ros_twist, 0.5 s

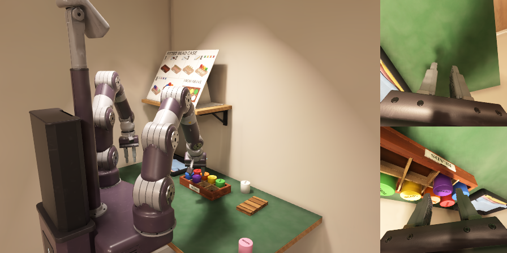R 463 81 86, 37 36 -85, -70 71 0, 49. L 287 393 102, 3 -3 -100, -86 51 -4, 27. Base. Camera -343 -844 613, 62 75 -24, 77 -64 0

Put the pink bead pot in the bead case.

right_twist: {linear: {x: -0.027, y: -0.107, z: 0.009}, angular: {x: 0.00, y: 0.00, z: -0.18}}
right_gripper: {position: 0.057}
left_twist: {linear: {x: 0.000, y: 0.000, z: 0.000}, angular: {x: 0.00, y: 0.00, z: 0.00}}
left_gripper: {position: 0.027}
cmd_vel: {linear: {x: 0.000, y: 0.000}, angular: {z: 0.000}}
